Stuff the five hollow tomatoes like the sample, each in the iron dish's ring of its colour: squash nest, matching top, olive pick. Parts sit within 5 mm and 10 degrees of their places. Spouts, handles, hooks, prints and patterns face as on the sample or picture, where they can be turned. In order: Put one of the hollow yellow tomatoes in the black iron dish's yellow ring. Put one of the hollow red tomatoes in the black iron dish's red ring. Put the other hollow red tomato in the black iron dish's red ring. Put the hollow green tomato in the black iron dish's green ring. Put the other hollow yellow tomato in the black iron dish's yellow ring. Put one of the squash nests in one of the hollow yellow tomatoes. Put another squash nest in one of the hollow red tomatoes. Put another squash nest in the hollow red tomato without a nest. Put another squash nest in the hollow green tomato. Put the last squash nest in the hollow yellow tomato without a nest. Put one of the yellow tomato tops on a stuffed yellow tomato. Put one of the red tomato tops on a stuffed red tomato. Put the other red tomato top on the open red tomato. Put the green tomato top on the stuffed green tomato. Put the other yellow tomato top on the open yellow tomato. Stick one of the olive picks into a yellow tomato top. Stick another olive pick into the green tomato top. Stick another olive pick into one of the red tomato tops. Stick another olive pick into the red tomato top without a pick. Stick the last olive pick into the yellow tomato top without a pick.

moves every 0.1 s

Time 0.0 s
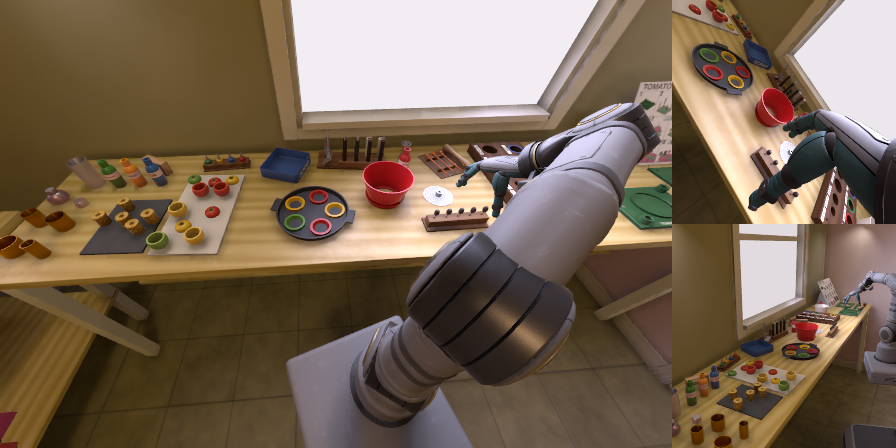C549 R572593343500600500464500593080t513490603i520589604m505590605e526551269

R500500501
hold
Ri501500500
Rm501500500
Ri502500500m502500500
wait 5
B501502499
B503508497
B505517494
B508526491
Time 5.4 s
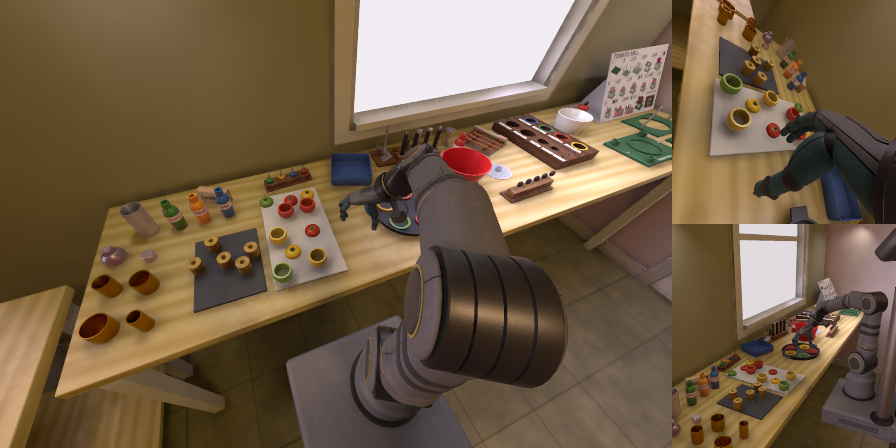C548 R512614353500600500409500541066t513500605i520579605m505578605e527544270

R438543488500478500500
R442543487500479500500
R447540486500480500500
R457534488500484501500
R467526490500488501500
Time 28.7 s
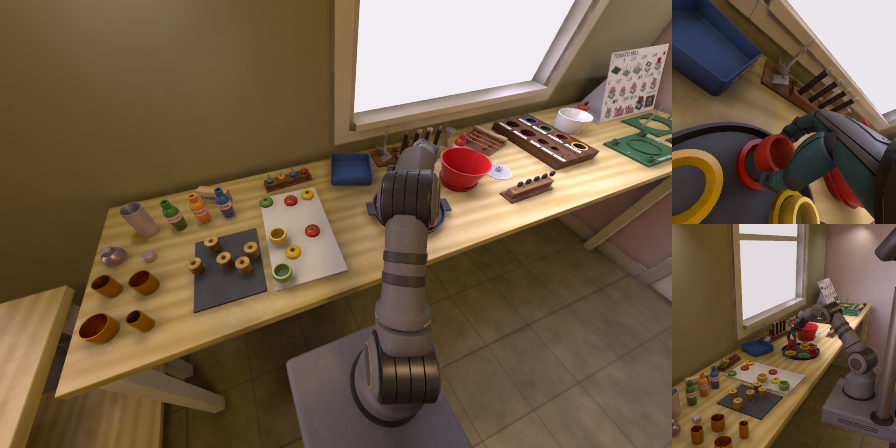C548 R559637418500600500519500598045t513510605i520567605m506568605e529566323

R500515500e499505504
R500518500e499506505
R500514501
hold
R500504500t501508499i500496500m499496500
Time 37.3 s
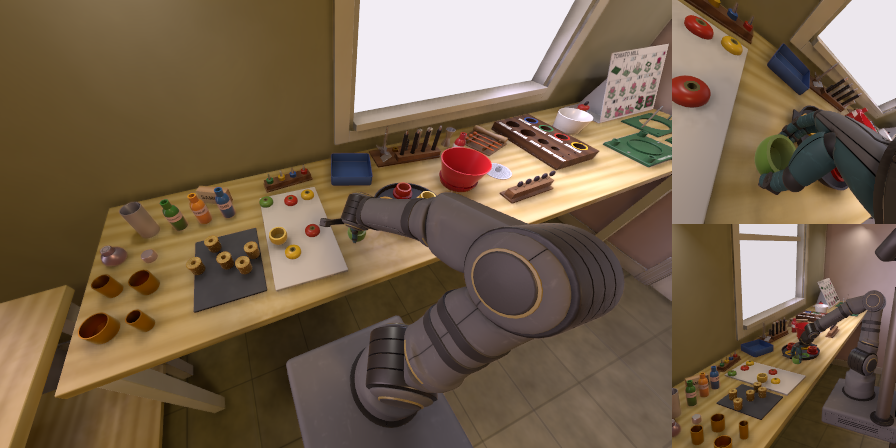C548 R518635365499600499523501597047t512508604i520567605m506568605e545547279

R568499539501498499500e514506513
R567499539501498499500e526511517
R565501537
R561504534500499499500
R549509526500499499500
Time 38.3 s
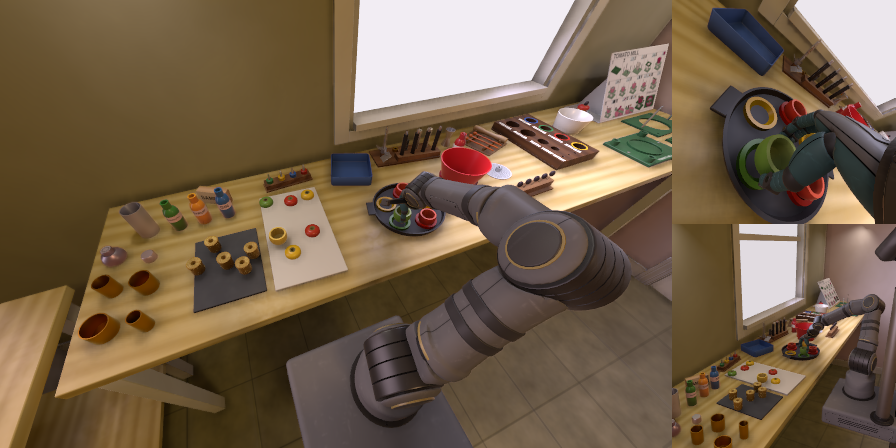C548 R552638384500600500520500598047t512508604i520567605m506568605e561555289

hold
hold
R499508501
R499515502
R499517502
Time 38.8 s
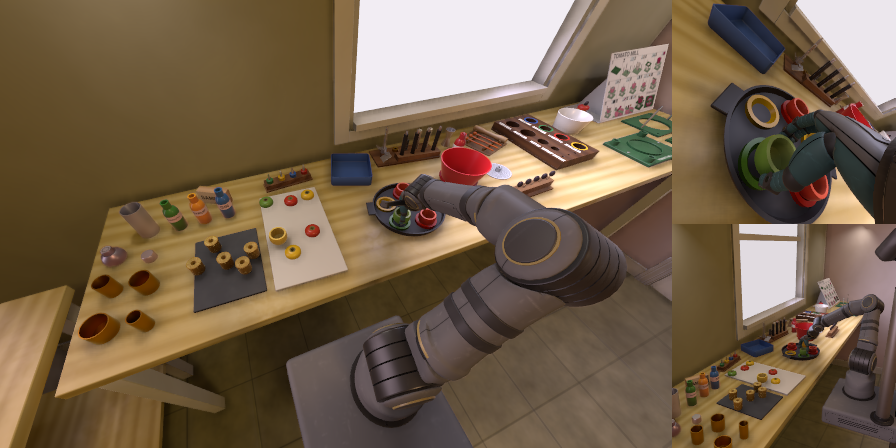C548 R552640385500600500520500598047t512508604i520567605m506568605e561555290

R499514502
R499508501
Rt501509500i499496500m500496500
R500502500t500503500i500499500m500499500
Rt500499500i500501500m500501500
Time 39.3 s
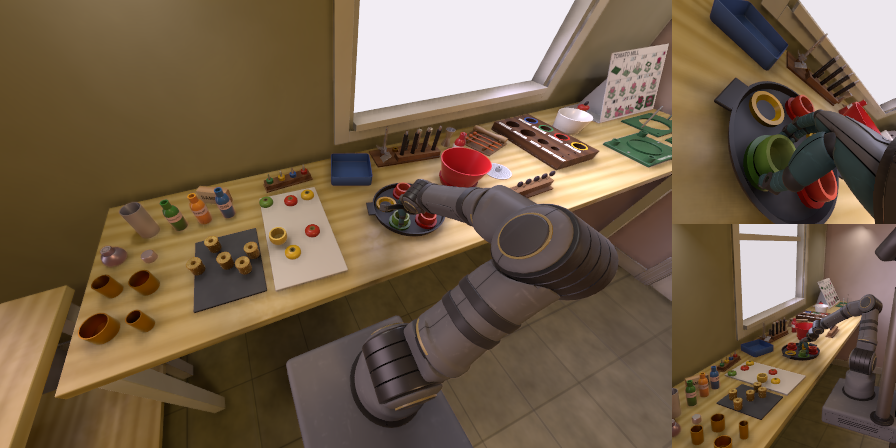C548 R552643385500600500520500598049t512507605i520569605m506569605e561556292

Rt500499500i500501500m500501500
Rt500498500i500502500m500502500
Rt500498500i500502500m500503500
Rt500497500i500503500m500503500
Rt500498500i500504500m500503500
R500499501i500504500m500503500
R500496501t500496500i500506500m500506500
R499491500
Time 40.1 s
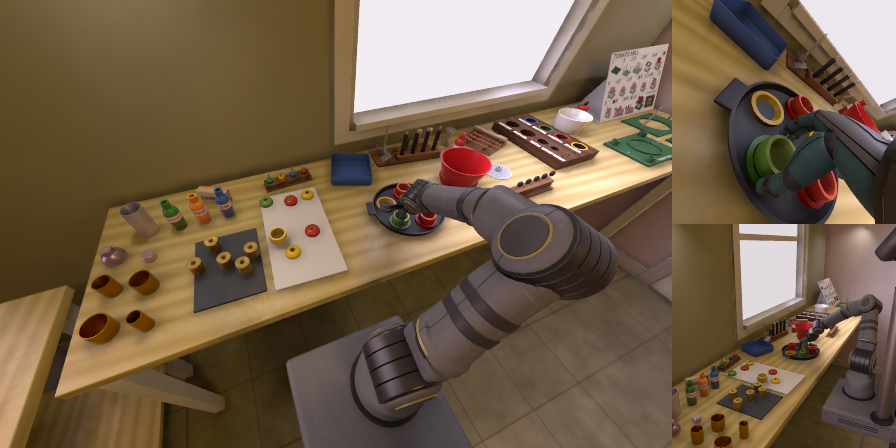C548 R552643385500600500520500598062t512502605i520577605m506576605e561556292

R495483500500499500500
R488475499500498500500
R472471498500496500500
R456471495499494500500
R441476493499492500500
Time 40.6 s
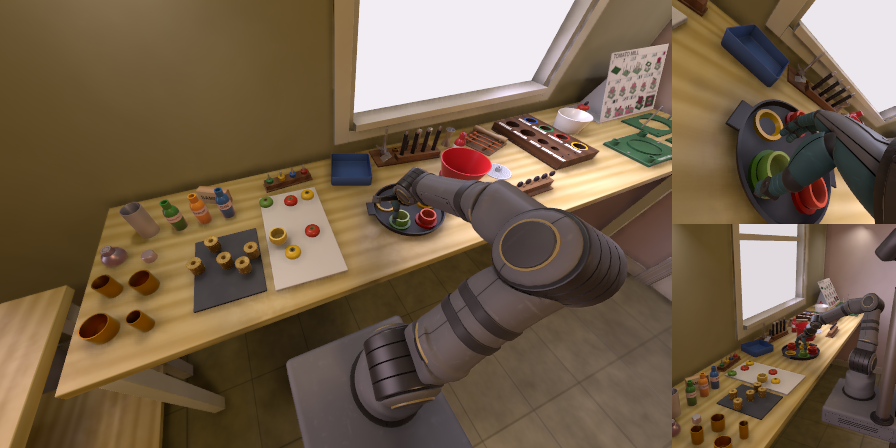C548 R543633384500600500515500599065t512500605i520578605m506578605e559554289

R432481491499491500500
R427487490500491500500
R425492489500490500500e477491505
R424495488500490501500
R424497487500490501500
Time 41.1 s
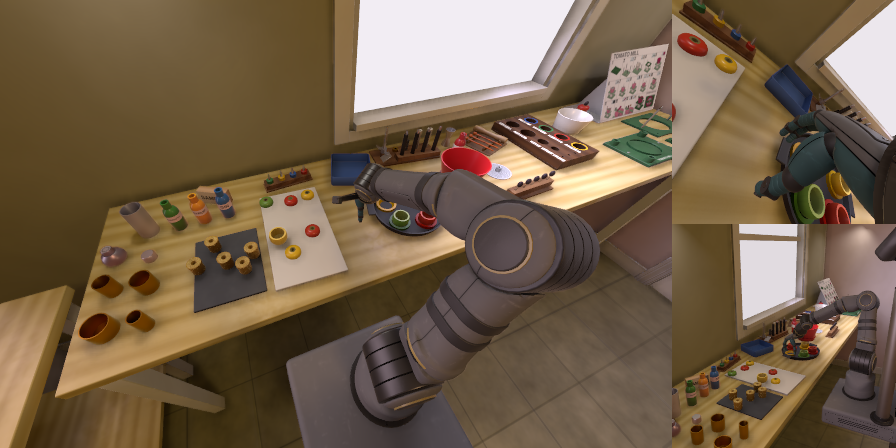C548 R515629380500600500503500600065t512500605i520578605m506578605e550549289

R424499486500490501500
R424500485500490500500
R425500484500490500500
R425500483500490500500
R425500482500489501500
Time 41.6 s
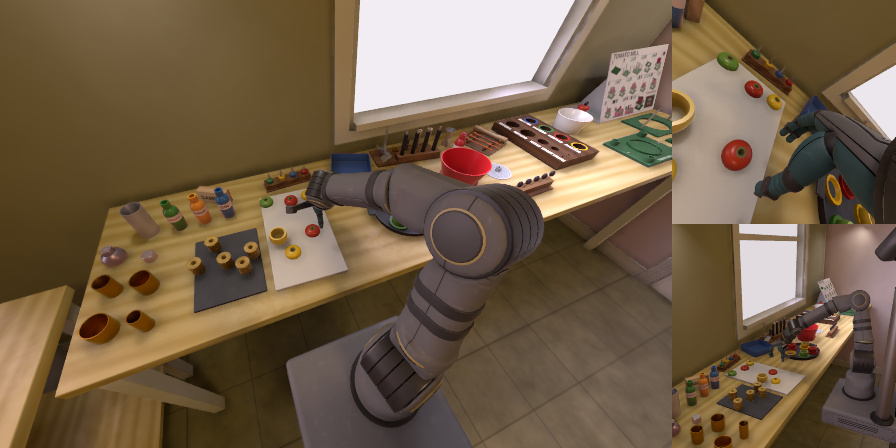C548 R486629373501600500490500599065t512500605i520578605m506578605e539548294

R426500481500490501500
R429502481500490501500
R435505482500491500500
R449508485500493500500
R463511489500495500500
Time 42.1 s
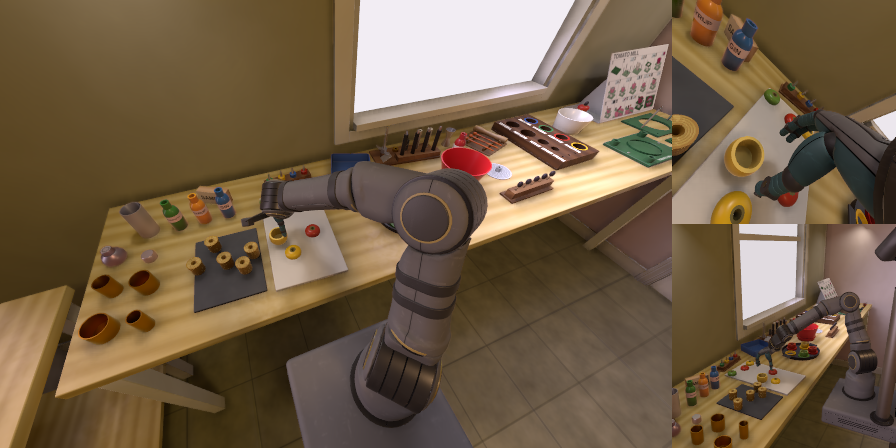C548 R462630366500600500478500598065t512500605i520578605m506578605e532551303

R478509493
R489506497500498500500
R496502499
hold
hold
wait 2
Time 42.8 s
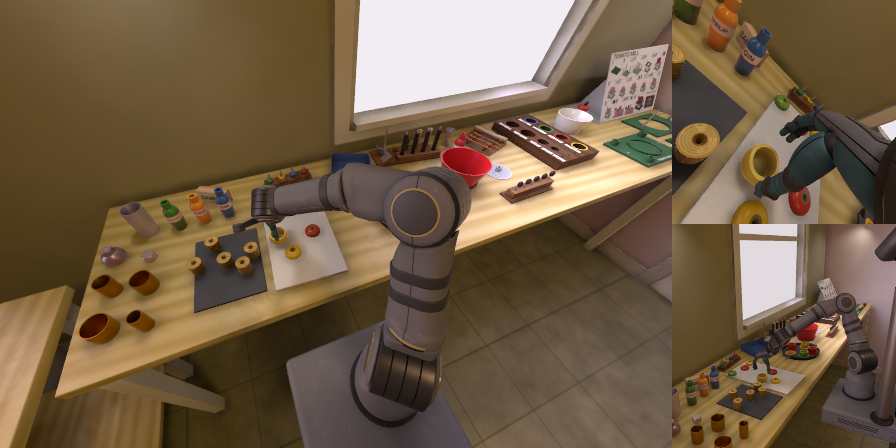C548 R458632365500600500476500597065t512500605i520578605m506578605e529552307

R501507500
R502515500
R502523500
R501525500
R500521500
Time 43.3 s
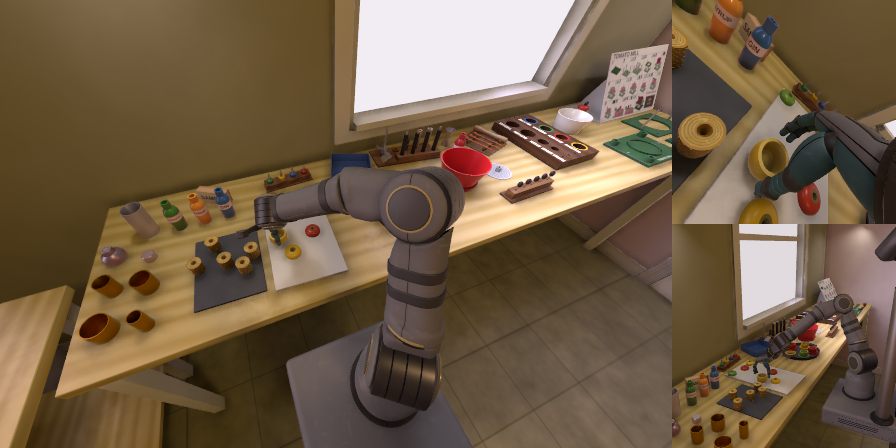C548 R458638365500600500476500597065t512500605i520578605m506578605e528554309

R501515500t500502500i500497500m500497500
R501509501t500508500i500491500m500492500
R501506501t500511500i500488500m500488500
Rt500511500i500488500m500488500
R500501500t500505500i500499500m500495500
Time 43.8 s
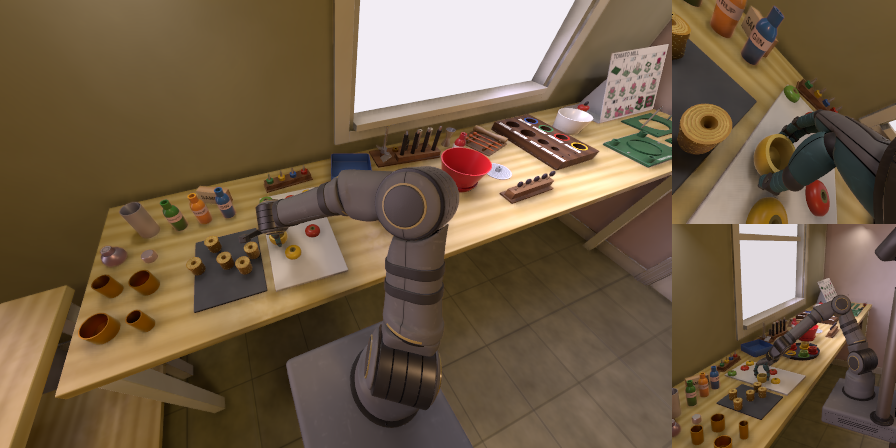C548 R458642365500600500476500597048t512507605i521568605m506568606e528555311

Rt501502500i499500500m500500499
Rt501506500i499498500m500499499
R500496500t501510499i499495499m500496499
R502492501t501510499
R507485503500501500500t500511499i500493499m500494499
R515481507500502500500t500511499m500493499
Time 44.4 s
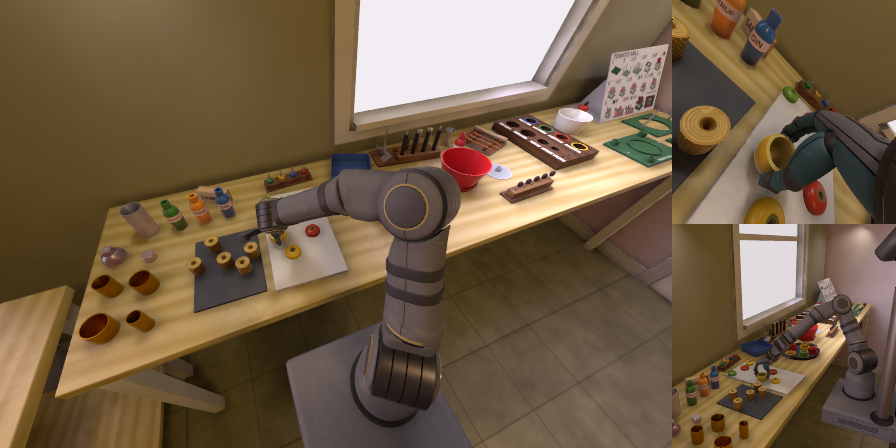C548 R458640365500600500476500597046t513509604i520568605m506568605e528554310

R530481514500503500500
R544484520500505500500
R556490525500506500500
R563494528500507500500
R566497530500508500500
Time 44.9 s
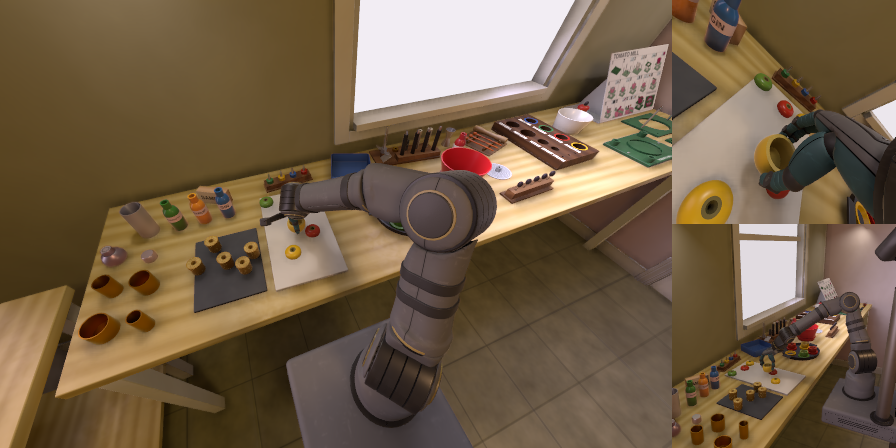C548 R474635372500600500482500598045t512509604i521567605m506567605e535551303

R567499530500508500500
R568500530500508500500
R568500530500508500500
R568500530500508500500
R568500531500508500500
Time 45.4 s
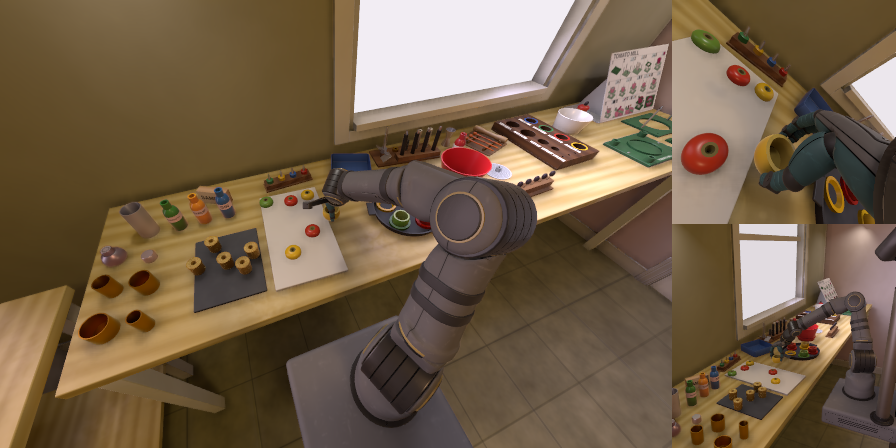C548 R500635384500600500493500600045t512509604i521567605m506567605e544552301

R568500530500508500500
R568500530500508500500
R569500530500508499500
R568500530500508499500
R564502528500508499500
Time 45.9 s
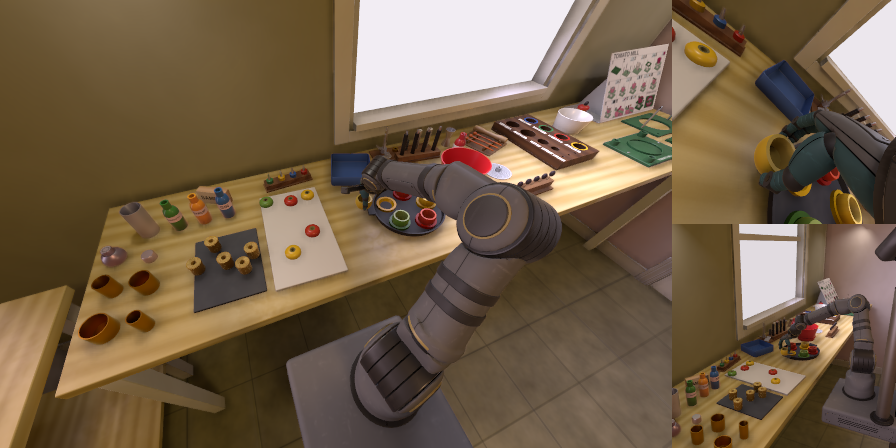C548 R523635395500600500502500600045t512509604i521567605m506567605e555557303

R558504526500507500500
R546507520500506500500
R534509515
R520507509
hold
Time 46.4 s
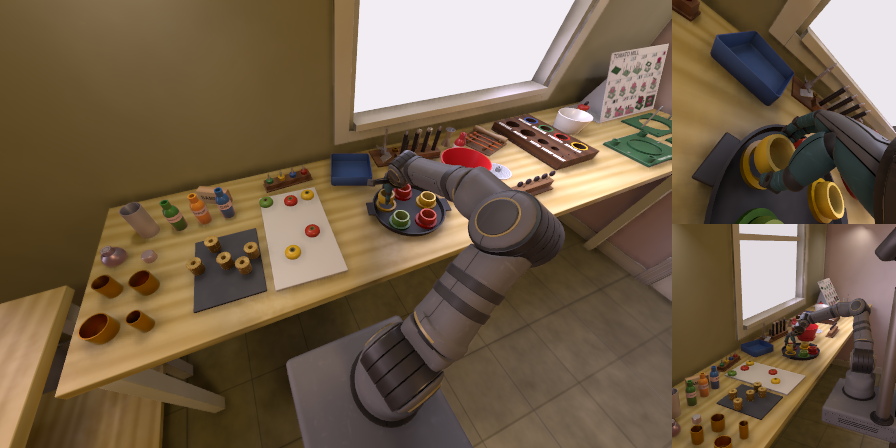C548 R542637404500600499510501599045t512509604i521567605m506567605e562564306

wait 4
R500500500
hold
R500500499
hold
hold
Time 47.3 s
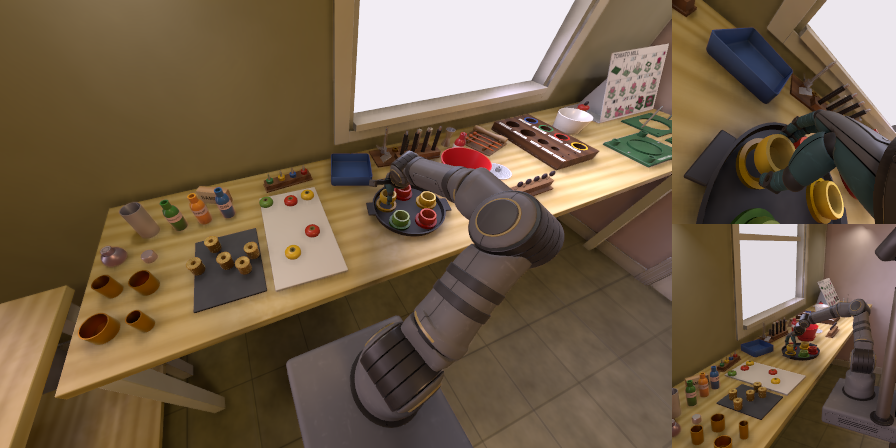C548 R543638404500600500511500599045t512509604i521567605m506567605e562564306

hold
R499508501
R499515502
R499518502
R499514502
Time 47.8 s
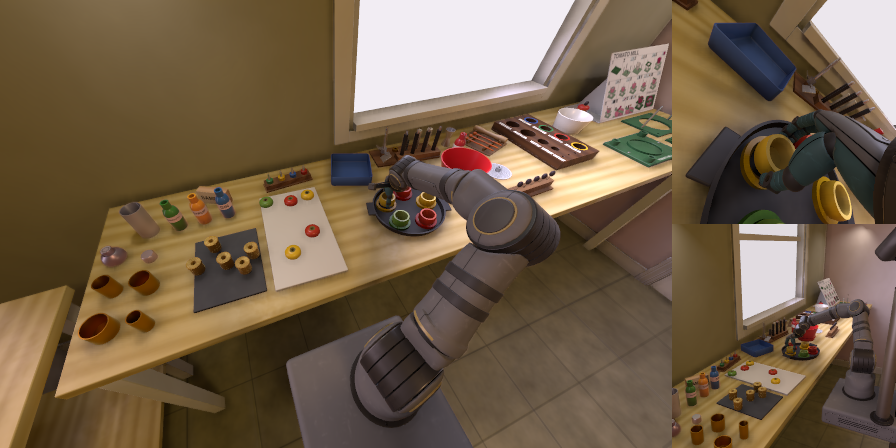C548 R543641404500600500511500599045t512509604i521567605m506567605e562565308

R500509501
Rt500508499i499496500m499496499
Rt500503500i500499500m500499500
Rt500499500i500501500m500501500
Rt500499500i500501500
Rt500498500i500502500m500502500
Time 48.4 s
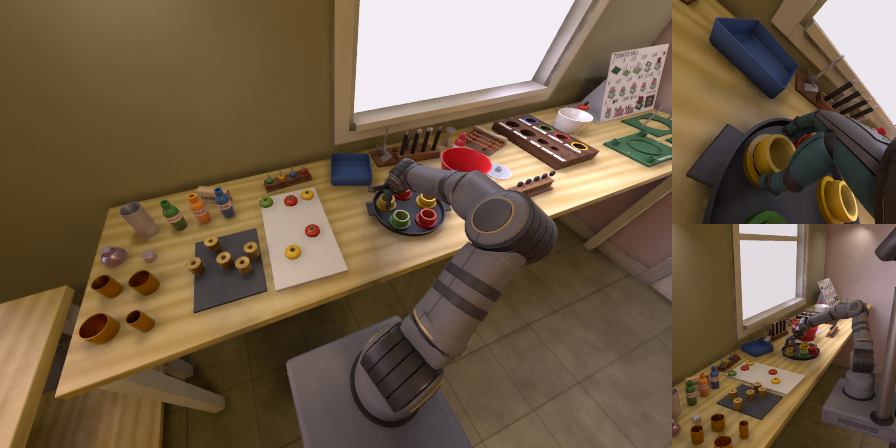C548 R543643404500600500510500599050t512507604i520569605m506569605e562565309

Rt500498500i500502500m500502500
Rt500497500i500504500m500504500
Ri500503500
Rt500499500i500503500m500503500
hold
R500499500t500499500i500503500m500503500
R499496500t500495500i500505500m500506500
R499491500
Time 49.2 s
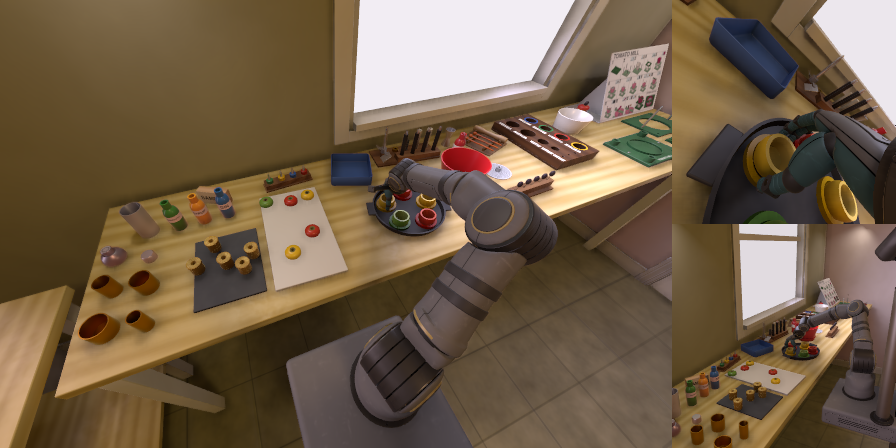C548 R543643404500600500510500599060t512503604i521575605m506576605e562565308

R500483500
R498475499t501504500i499496500m500496500e496491491
R487468493500497500500i499494500
R471465486500493500500t500505500i500494500m500495500
R455471478500488500500t500505500m500495500
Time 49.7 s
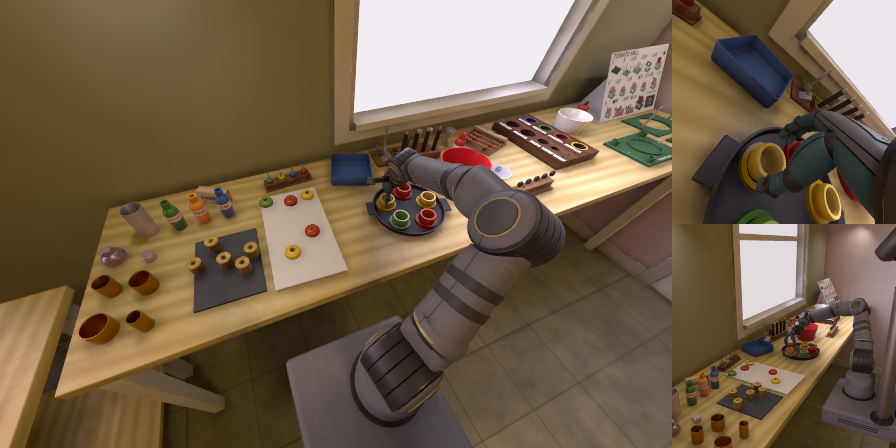C548 R540634403500600500508500600056t513504604i520572605m506574605e560562305

R443480472500485500500t500505500i500498500m500498500
R436489469500483500500t500502500m500498500
R433495467500482500500t500502500i500498500m500498500
R432498466500481500500t500501500i500499500m500499500
R431499466500481500500t499500500
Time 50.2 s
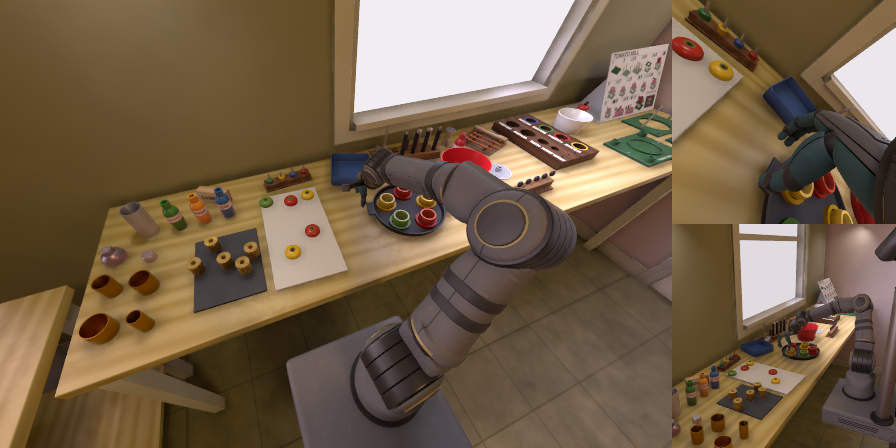C548 R517628391501600500487500599049t513509604i520570605m506570605e555555299

R431500466499481501500t500499500i500501500
R432500466499482501500
R432500466499482501500
R432500466500482500500
R432500465500481500500e485498508
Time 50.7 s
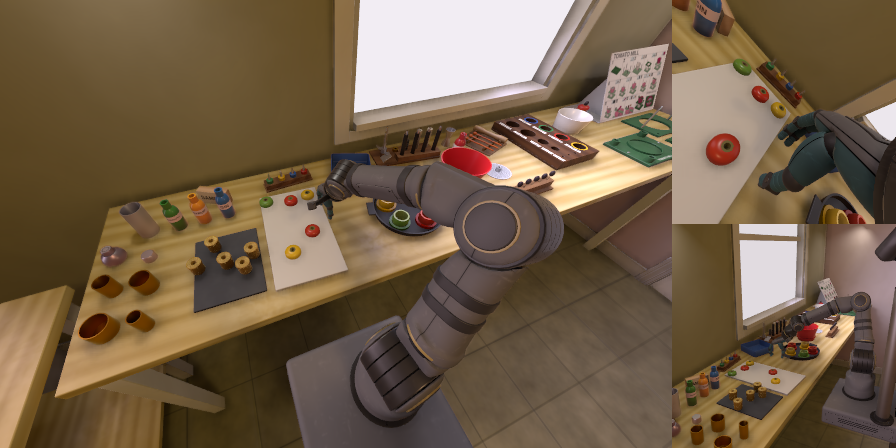C548 R493628379500600500465500594050t513508604i520570605m506570605e549552298

R431500466500481500500e484500511
R432500466499481500500e483501515
R431500466499481501500e480502517
R432500466500482501500e477503518
R432501466500482501500
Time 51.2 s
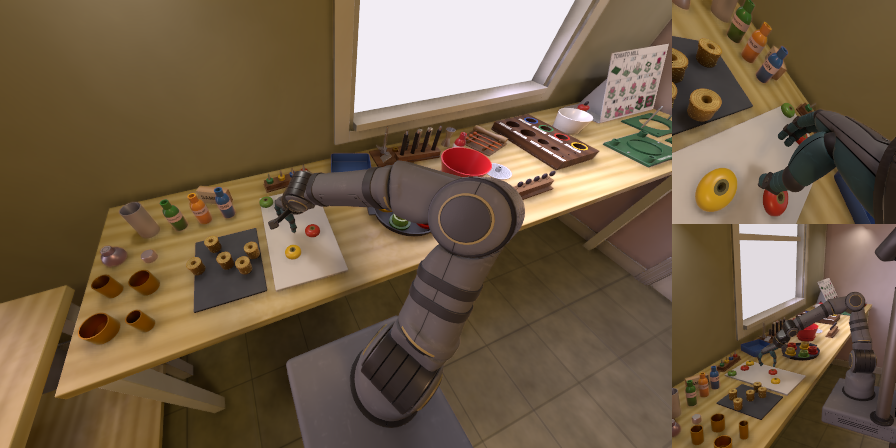C548 R464628364500600500441500581050t513508604i520570605m506570605e542552303

R436503468500483500500
R441505470500484500500
R453508476500487500500
R466510483500490501500
R480508490
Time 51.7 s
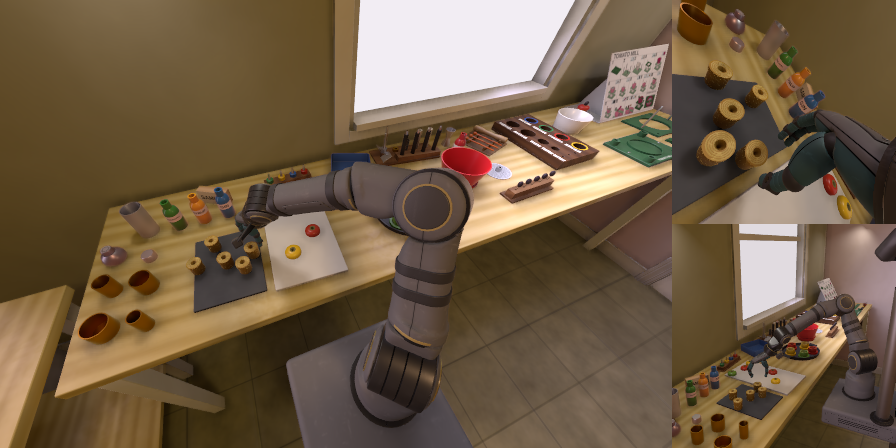C548 R443630353501600500426500568050t513508604i520570605m506570605e532555310

hold
R497502498
R500501500500500500500
hold
hold
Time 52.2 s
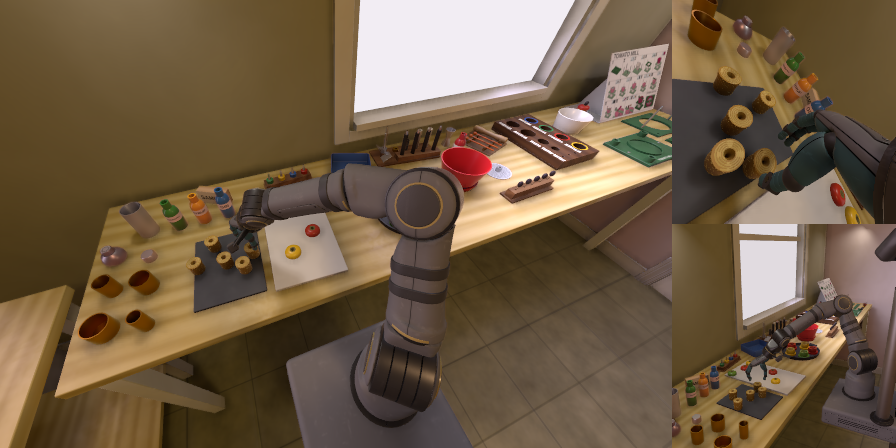C548 R441632352500600500425500566050t513508604i520570605m506570605e531555312

R501505501
R501511501
R501516501
R501518501
R501516501
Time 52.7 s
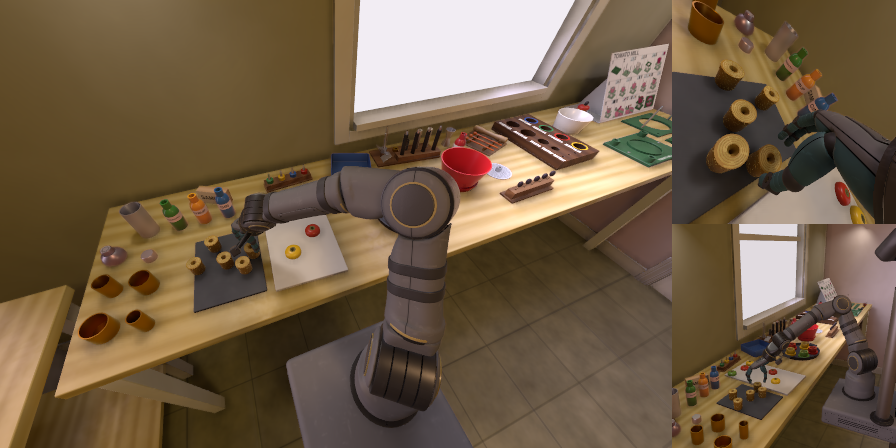C548 R441636352500600500425500566050t513508604i520570605m506570605e529556312

R501513500t500503500i500497500m500497500
R501508500t500509500i500491500m500492500
R501505500t500512500i500488500m500488500
Rt500511500i500488500m500488500
Rt500502500i500499500m500499500
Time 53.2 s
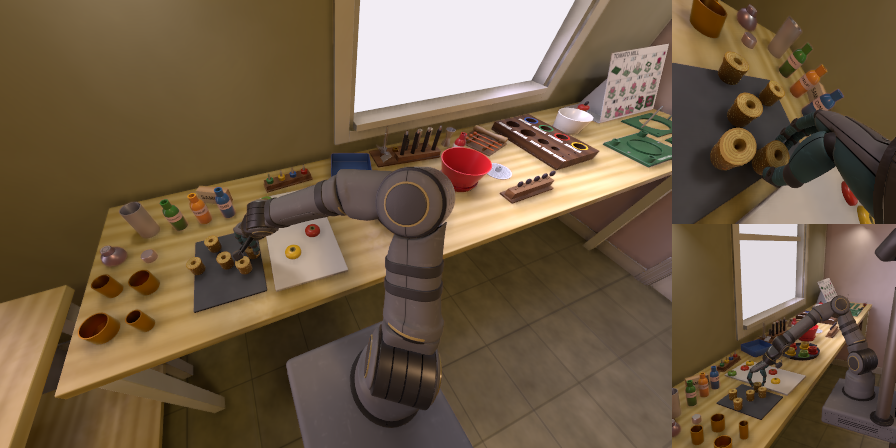C548 R441639352500600500425500566032t513516605i520560605m506560606e528556313

Rt500504499i499500500m500501499
Rt501509498i499499499m500499498
R500497501t501510498i499496499m500496499
R501491501t501508498
R505482502500501500500t501509498i500493499m499494499
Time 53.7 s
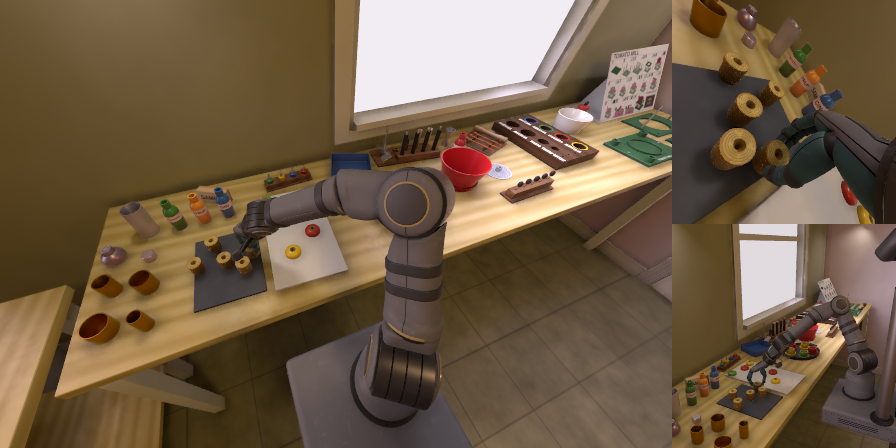C548 R441639352500600500425500566031t513518604i520562605m506561605e528556313

R512474505500503500500
R527470511500507500500
R543470517500511500500
R557475522500514500500
R566481525500516500500
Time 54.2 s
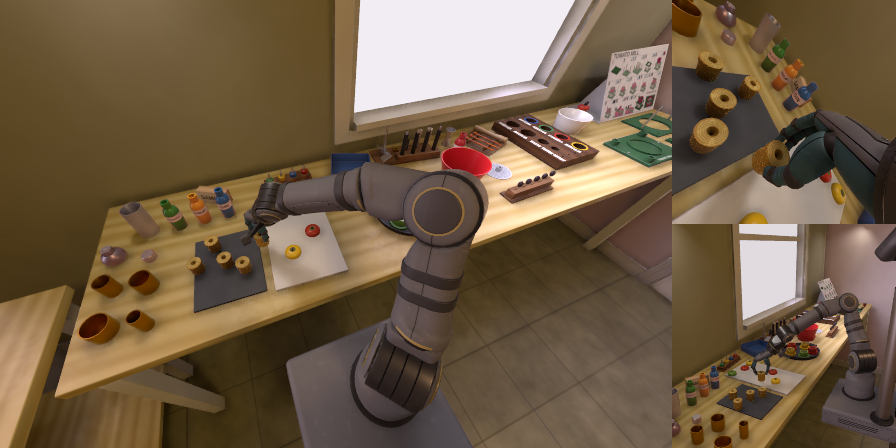C548 R452629357500600500431500573030t513517604i520561605m505560605e537553306

R571488527499518500500e534495474
R573492528499519500500e533498476
R574495529500519500500e531501479
R574497529500519499500
R574499529500519499500
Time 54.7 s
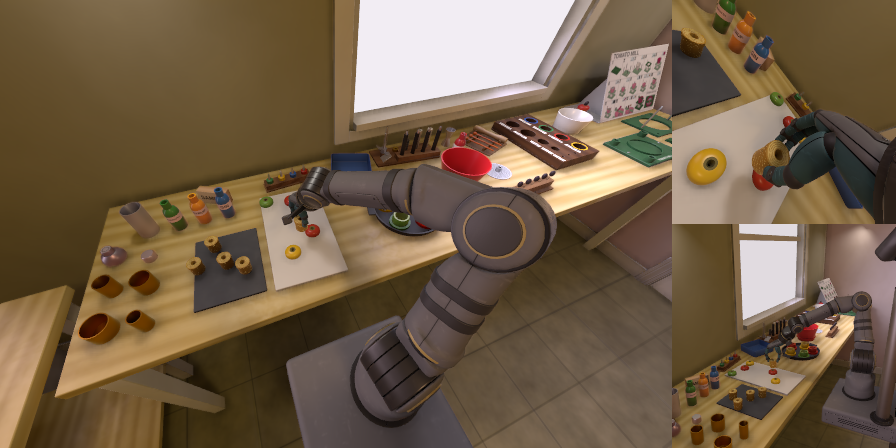C548 R476625366499600500449500586030t513517604i520561605m505560605e549552297

R574500529500519499500
R575500529500519500500e520505486
R575500529500519500500e518506489
R574500529500519500500e517506492
R574500529500519499500e514506495
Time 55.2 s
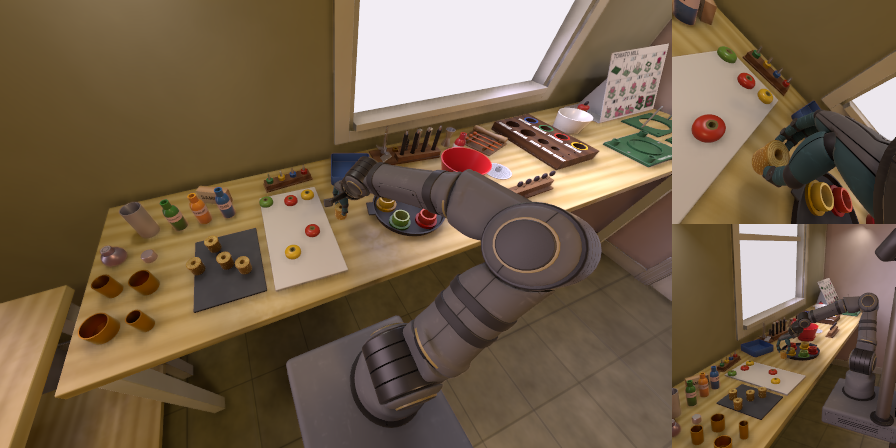C548 R507625379499600500474500597030t513517604i520561605m505560605e557554292

R574500528500519499500
R574500528500519499500t500510499i499494499m501495499
R574500528500519500500
R574499529500519500500
R574500529500519499500
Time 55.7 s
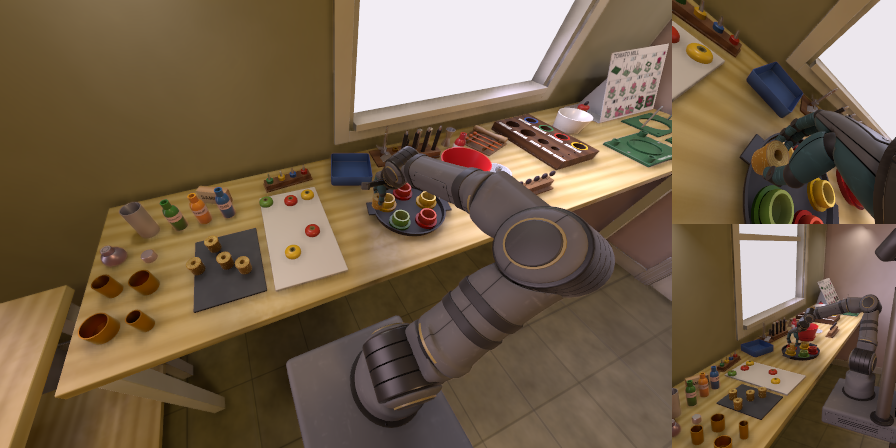C548 R533625389499600500496500600031t512517605i520560605m506560605e562557292

R573500529500519499500
R573500528500519499500
R573501528500519499500
R570503527500518499500
R564505525501516499500
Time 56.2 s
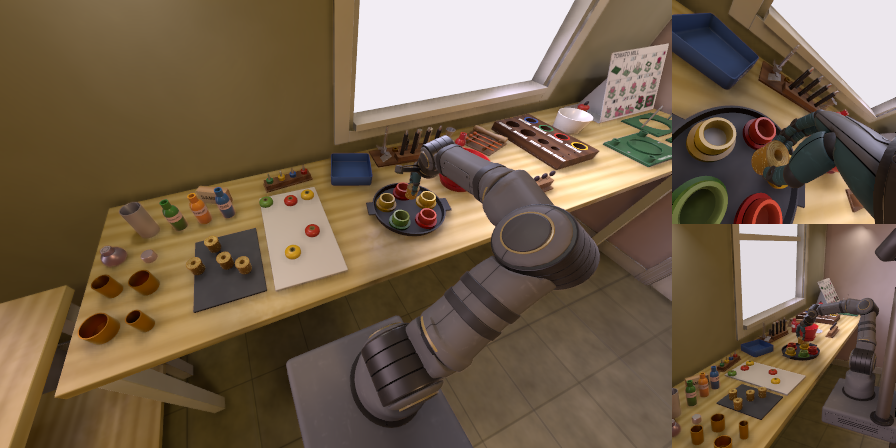C548 R563625401500600499524501597031t512517605i520560605m506560605e566563299

R551509520501513499500
R537511514501510500500
R522509509
hold
Rt501511498
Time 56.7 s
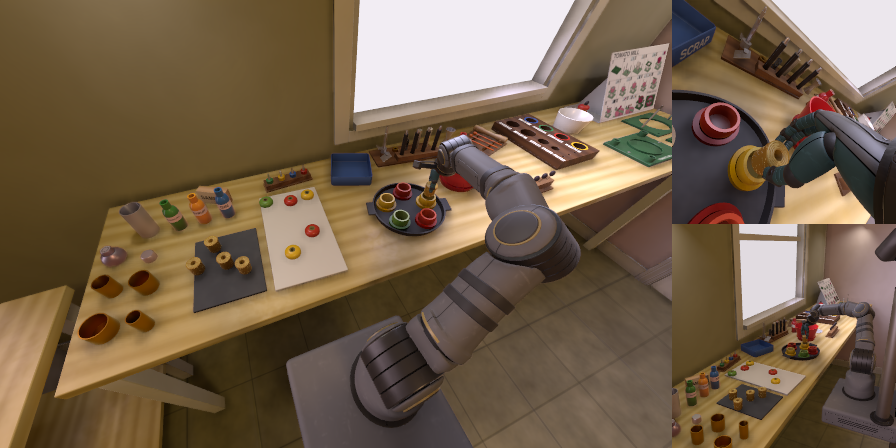C548 R577628407500600500536500593031t512517605i520560605m506560605e569568304

hold
R500500500500500499500
hold
hold
R499507500
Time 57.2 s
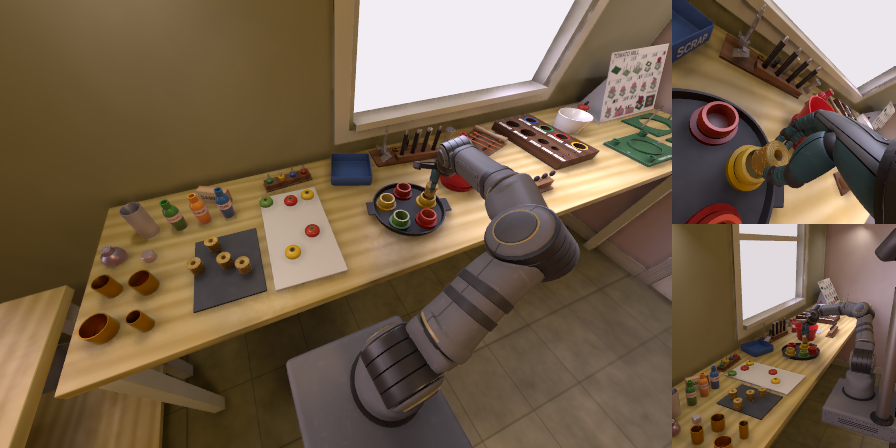C548 R578629407500600500536500593030t512517605i520560605m506560605e569568304

R499514500
R499521500
R500522500
R500519500
R500514500
